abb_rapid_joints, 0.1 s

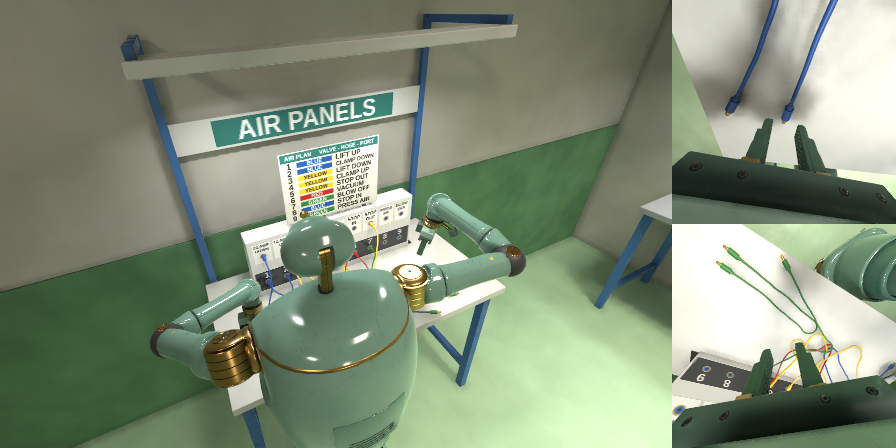R joints 94 105 -76 115 137 -110 7, 323 -498 277, 15 14 -98, -64 77 1, 31. L joints 68 36 -83 105 117 -115 -82, 377 155 60, -26 4 -96, -14 -99 0, 31. Torso joints 339. Base. Camera -472 201 1079, 76 -33 -55, -43 -90 -4
T_ROB_R: MoveAbsJ [93.6,105.2,-75.6,115.2,137.3,-109.6,6.5], vmax, fine, tool0;
T_ROB_R: g_MoveTo 31.5;
T_ROB_L: MoveAbsJ [68.4,36.2,-83.3,104.8,116.7,-114.9,-81.7], vmax, fine, tool0;
T_ROB_L: g_MoveTo 31.3;
Set_torso [339.3];
Set_base [0.0,0.0,0.0];

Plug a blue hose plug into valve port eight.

T_ROB_L: MoveAbsJ [64.7,36.8,-82.1,105.4,109.9,-112.0,-84.7], vmax, fine, tool0;
Set_base [0.2,0.0,0.0];
